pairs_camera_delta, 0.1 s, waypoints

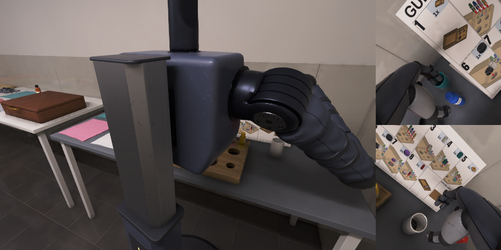R 433 -13 809, 2 90 43, 33 -41 85, 54, tips 15 12 124, 24 82 126, 7 81 126, -10 41 66, -22 39 60. L 131 -100 1137, 1 90 43, -67 33 -66, 54, tips 15 -12 124, 24 -81 126, 6 -81 125, -10 -40 66, -21 -39 60. Base. Camera 534, -2 -90 -43

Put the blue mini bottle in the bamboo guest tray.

R: position x=-1 y=+0 z=+1 grip=+1 thumb thumb_x=+0 thumb_y=+0 thumb_z=+0 index index_x=+0 index_y=+0 index_z=+0 middle middle_x=+0 middle_y=+0 middle_z=+0 ring ring_x=+0 ring_y=+0 ring_z=+0 little little_x=+0 little_y=+0 little_z=+0 | L: position x=+0 y=+8 z=+4 rotation rx=+0.1 ry=-0.2 rz=-0.1 grip=+1 thumb thumb_x=+0 thumb_y=+0 thumb_z=+0 index index_x=+0 index_y=+0 index_z=+0 middle middle_x=+0 middle_y=+0 middle_z=+0 ring ring_x=+0 ring_y=+0 ring_z=+0 little little_x=+0 little_y=+0 little_z=-1
